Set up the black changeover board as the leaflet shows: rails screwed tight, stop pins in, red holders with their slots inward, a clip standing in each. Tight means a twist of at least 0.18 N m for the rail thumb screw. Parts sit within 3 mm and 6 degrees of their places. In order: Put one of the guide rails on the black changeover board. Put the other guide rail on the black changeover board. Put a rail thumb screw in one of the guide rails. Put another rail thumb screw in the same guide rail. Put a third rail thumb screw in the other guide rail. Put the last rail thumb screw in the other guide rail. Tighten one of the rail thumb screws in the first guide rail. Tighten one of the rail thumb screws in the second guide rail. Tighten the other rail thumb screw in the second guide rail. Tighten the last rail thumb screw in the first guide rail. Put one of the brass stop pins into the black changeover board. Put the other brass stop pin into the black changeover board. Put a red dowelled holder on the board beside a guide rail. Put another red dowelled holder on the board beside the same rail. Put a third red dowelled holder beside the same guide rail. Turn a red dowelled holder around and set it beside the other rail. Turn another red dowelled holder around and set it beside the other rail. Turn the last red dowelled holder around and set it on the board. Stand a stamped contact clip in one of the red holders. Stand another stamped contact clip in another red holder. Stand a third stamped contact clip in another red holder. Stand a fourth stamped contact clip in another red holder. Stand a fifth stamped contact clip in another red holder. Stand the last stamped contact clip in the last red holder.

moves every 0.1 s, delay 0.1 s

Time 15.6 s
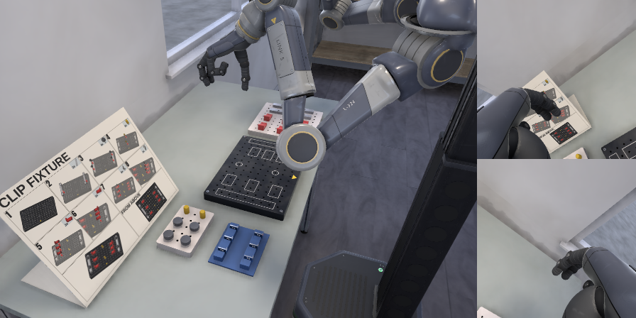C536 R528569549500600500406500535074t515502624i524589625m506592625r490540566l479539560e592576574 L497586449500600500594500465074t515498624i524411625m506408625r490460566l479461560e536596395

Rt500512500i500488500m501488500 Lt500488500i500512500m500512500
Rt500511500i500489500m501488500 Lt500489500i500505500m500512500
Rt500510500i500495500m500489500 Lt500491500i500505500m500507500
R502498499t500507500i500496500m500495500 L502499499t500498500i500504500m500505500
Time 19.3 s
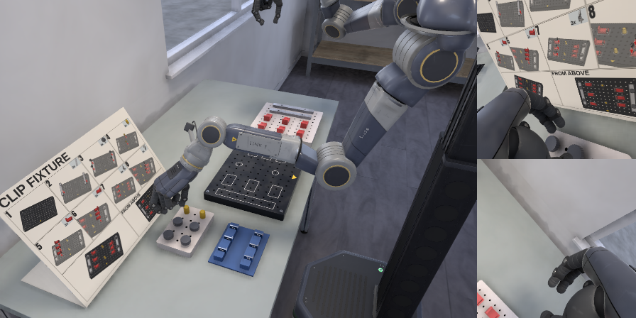C536 R530580561514599505402514513030t515525624i523569625m506569625r490540566l479539560e594583573 L462658417500600500591500541033t515477624i524429625m507429625r490460566l479461560e563624416

R509529524500483493500e508519495
R511532524499481493500e509520494
R513535524499480494500e509521493
R514538523499479495500e510521492
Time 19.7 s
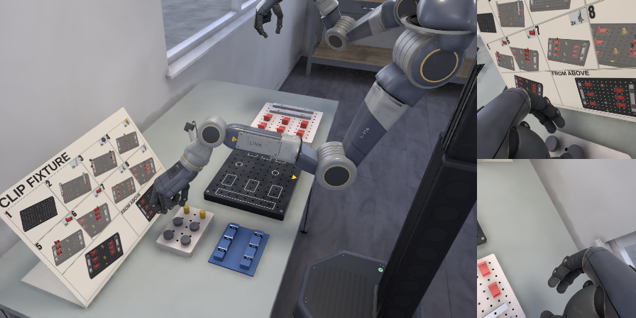C536 R535593572523597509404524486030t515525624i523569625m506569625r490540566l479539560e598592571 L462658417500600500591500541033t515477624i524429625m507429625r490460566l479461560e563624416

R516541521498478496500e510521491
R517542519497478497500e511520490
R518544517496478499500e511519489
R519544514495478500500e510519488 L501500499
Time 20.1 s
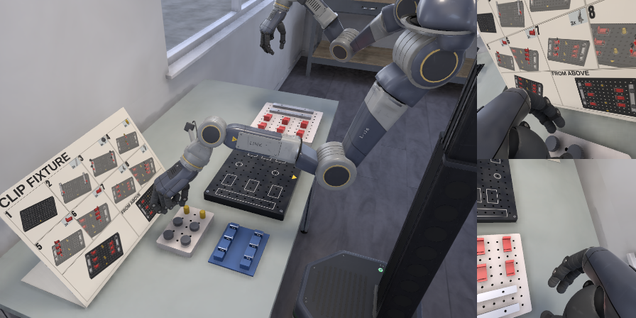C536 R541612582525596513415528455030t515525624i523569625m506569625r490540566l479539560e603602567 L462658417500600500591500541033t515477624i524429625m507429625r490460566l479461560e563624416

R520544510495478501500e510518488
R520543507494479503500e510516489
R520542504494481504500e510515488
R519540501495482505500e509514488
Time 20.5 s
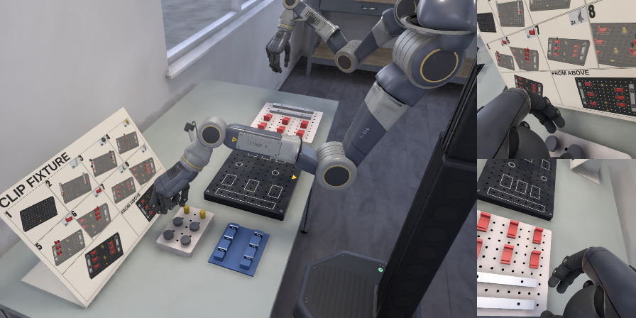C536 R551634586517598510436519425030t515525624i523569625m506569625r490540566l479539560e609612560 L462659417500600500591500541033t515477624i524429625m507429625r490460566l479461560e563624416

R518537499495483505500e508512489
R517533497495485505500e507510490
R515529495495487505500e506508491
R513525494495490505500e505507492
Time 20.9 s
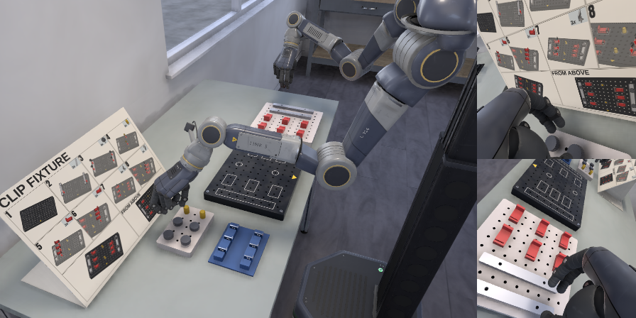C536 R557650585507600505454508411030t515525624i523569625m506569625r490540566l479539560e613617556 L462659417500600500591500541033t515477624i524429625m507429625r490460566l479461560e563624416

R511520495496492505500e504506493
R509515496497493504500
R507511496498495503500
R504506497
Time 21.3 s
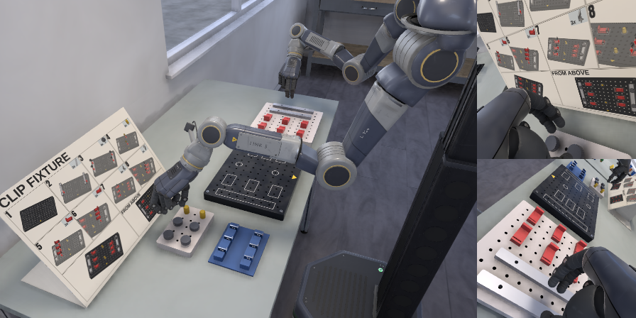C536 R561657583501600500463501407030t515525624i523569625m506569625r490540566l479539560e615619554 L462659417500600500591500541033t515477624i524429625m507429625r490460566l479461560e563624416

R502502498500499501500
hold
hold
R502503499
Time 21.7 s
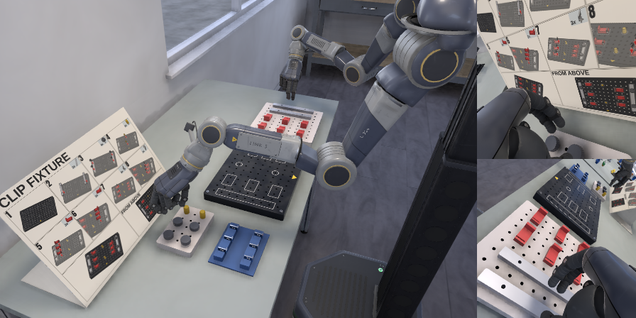C536 R561658583500600500465500406030t515525624i523569625m506569625r490540566l479539560e616619553 L462659417500600500591500541033t515477624i524429625m507429625r490460566l479461560e563624416

R503509498
R505515497500500499500
R506519497
R505520498
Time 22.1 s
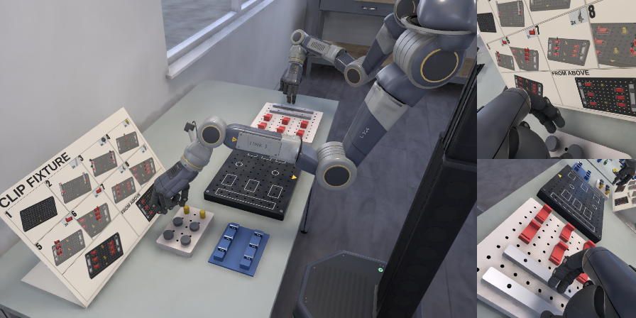C536 R563665582501600500465500406030t515525624i523569625m506569625r490540566l479539560e617620551 L462659417500600500591500541033t515477624i524429625m507429625r490460566l479461560e563624416

R503518498
R501513499
R501509499
R501504500
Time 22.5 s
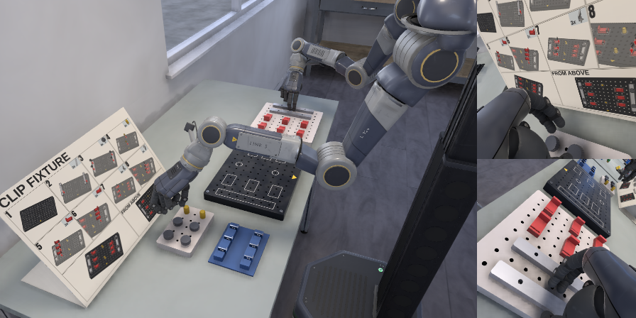C536 R563671582501600500465500406030t515525624i523569625m506569625r490540566l479539560e617621550 L462659417500600500591500541033t515477624i524429625m507429625r490460566l479461560e563624416

hold
hold
Rt500503500i500497500m500497500
R500500499t500504500m500496500
Ri500496500m500496500
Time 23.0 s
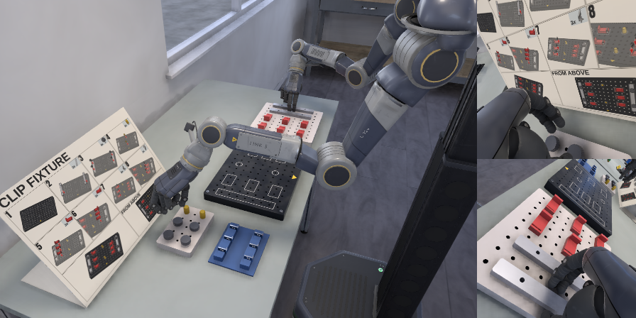C536 R563672582501600500465500406026t515527624i523567625m506567625r490540566l479539560e617621550 L462659417500600500591500541033t515477624i524429625m507429625r490460566l479461560e563624416

Rt500503500i500497500m500496500
Rt500503500i500497500m500496500
Ri500496500m500496500
Rt500503500m500496500
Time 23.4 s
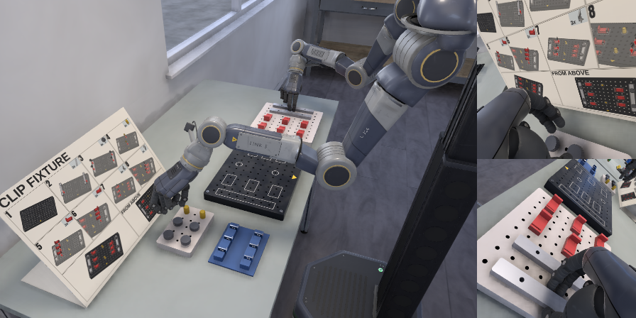C536 R563672582501600500465500406019t515529624i523564625m506563625r490540566l479539560e617621550 L462659417500600500591500541033t515477624i524429625m507429625r490460566l479461560e563624416

Rt500498500i500496500m500501500
Rt500502500i501500500m500499500
Rt501509498i500498499m500496498r500501498l500500498
Rt501516495i499495498m499493497r500500497l501500497
Rt501517495i498493498m499492497r500500497
Ri499492498m499492497r500500497l501501497
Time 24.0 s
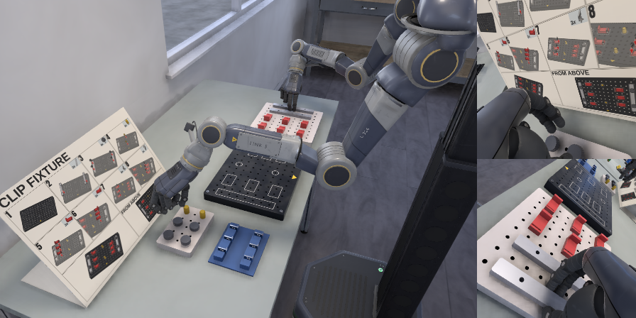C536 R563672582501600500465500406016t515531624i524562625m506562625r490540564l479539558e617621550 L462659417500600500591500541033t515477624i524429625m507429625r490460566l479461560e563624416

R501498499r500500497
R501493499r500500497l501500498
R501486499r500500497l500500498
R500476497
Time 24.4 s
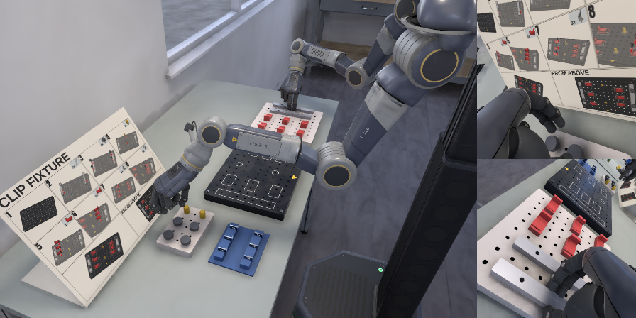C536 R563671582501600500465500406015t515531624i524561625m506562625r490540561l479540555e617621550 L462659417500600500591500541033t515477624i524429625m507429625r490460566l479461560e563624416

R498469492r500501497l500500498
R491474476
R486485459t502516495r500501498l500501498
R483494451 L501500499
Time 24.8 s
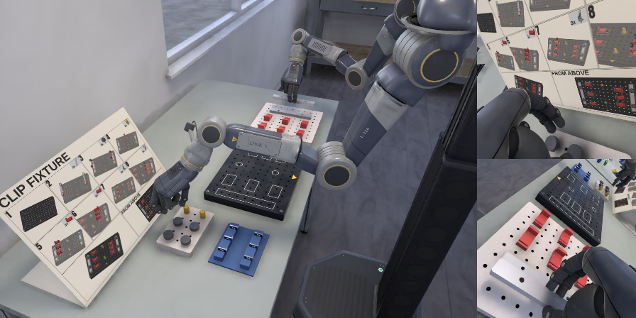C536 R561660577500600500465500407015t515531624i524561625m506562625r490541558l479540553e617622548 L462658417500600500591500541033t515477624i524429625m507429625r490460566l479461560e563624416

R482498450
R483499450r499501499l500501499
R483499451
R483499451
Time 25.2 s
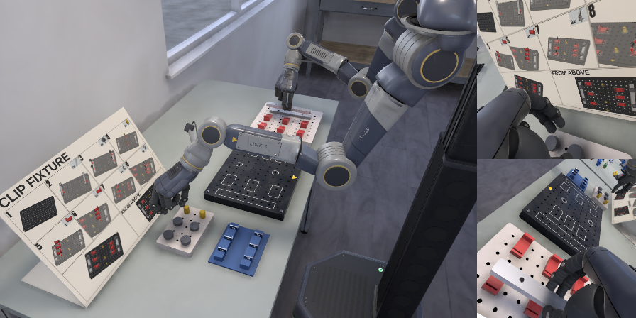C536 R552658552501600500465501406015t515531624i524561625m506561625r490542557l478541551e617627536 L462659417500600500591500541033t515477624i524429625m507429625r490460566l479461560e563624416

R483500450m500492497r500502499
R482500450
R482499451
R483499451
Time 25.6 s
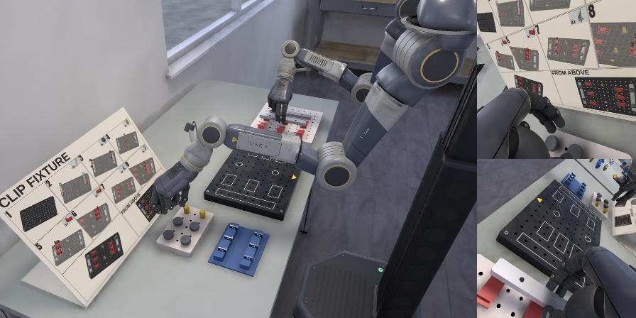C536 R545658533501600500465501406015t515531624i524561625m506561625r490543556l478542551e617629531 L462659417500600500591500541033t515477624i524429625m507429625r490460566l479461560e563624416

R483499451
R483499451
R483499452
R482500452
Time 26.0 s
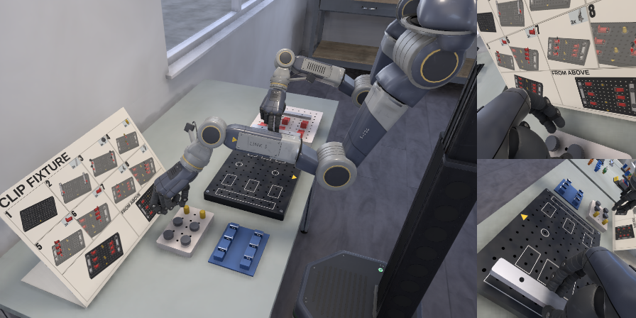C536 R536658508501600500465501406015t515531624i524561625m506561625r490543556l478542551e613628528 L462659417500600500591500541033t515477624i524429625m507429625r490460566l479461560e563624416

R482500451
R482499451
R482499452
R482499452
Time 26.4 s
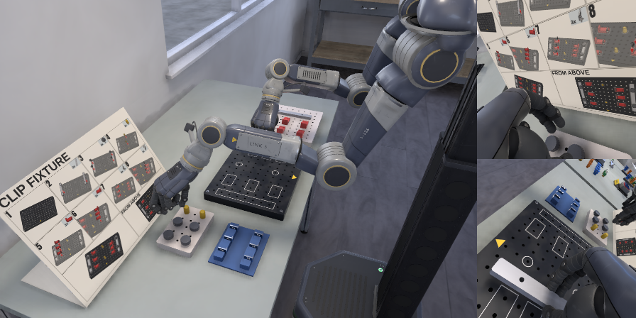C536 R527659486501600500465501406015t515531624i524561625m506561625r490543556l478542551e604626525 L462659417500600500591500541033t515477624i524429625m507429625r490460566l479461560e563624416

R483499452
R482499452
R482499452
R482498452
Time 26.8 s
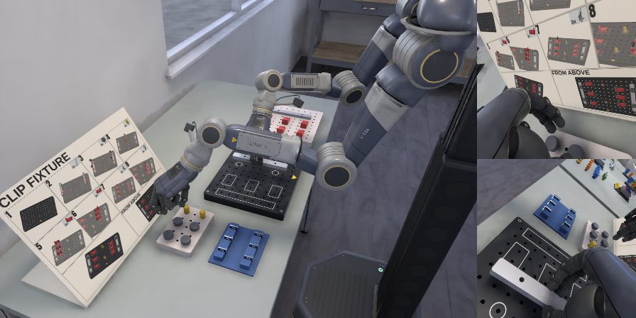C536 R519659464501600501465501406015t515531624i524561625m506561625r490543556l478542551e593620519 L462659417500600500591500541033t515477624i524429625m507429625r490460566l479461560e563624416

R482499453
R484506459
R488512467
R493514482
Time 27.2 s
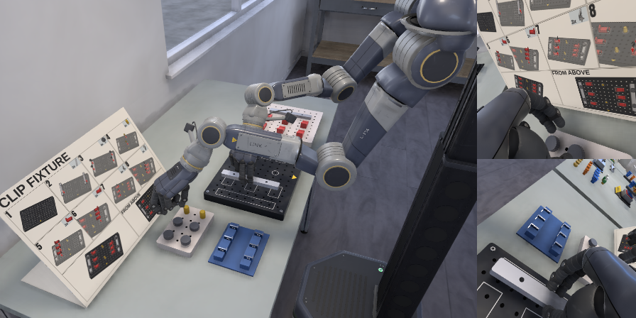C536 R513660446501600501465501406015t515531624i524561625m506561625r490543556l478542551e584614511 L462659417500600500591500541033t515477624i524429625m507429625r490460566l479461560e563624416

R498513495
R500508502
hold
hold
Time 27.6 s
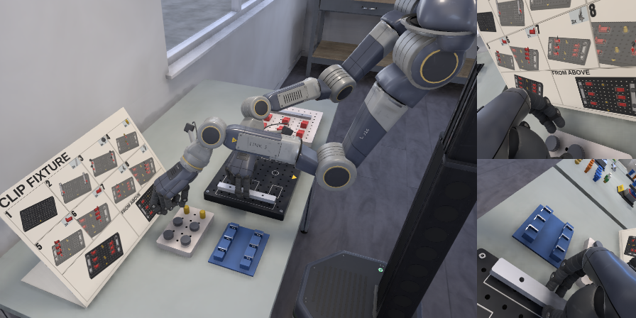C536 R510666441501600500465500406015t515531624i524561625m506561625r490543556l478542551e582612507 L462659417500600500591500541033t515477624i524429625m507429625r490460566l479461560e563624416

hold
hold
hold
hold
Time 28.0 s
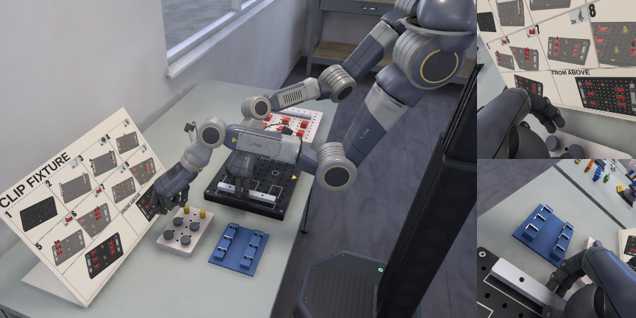C536 R510666441500600500465500406015t515531624i524561625m506561625r490543556l478542551e582612507 L462659417500600500591500541033t515477624i524429625m507429625r490460566l479461560e563624416

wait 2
R501500502i498492497
R500502502499500501500
R500502502
R500502502499500501500
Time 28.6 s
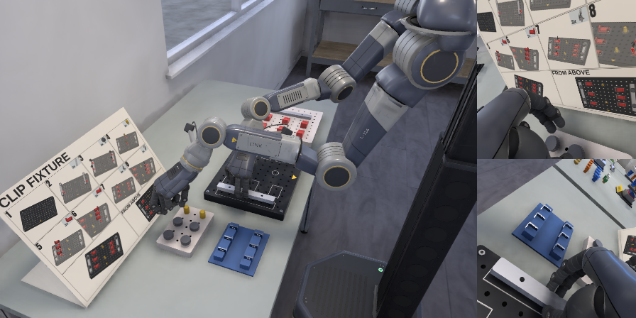C536 R510667441500600499465499406015t515531624i523561625m506561625r490543556l478542551e583612507 L462659417500600500591500541033t515477624i524429625m507429625r490460566l479461560e563624416

R500502502
R501503501
R502504501
R502504501
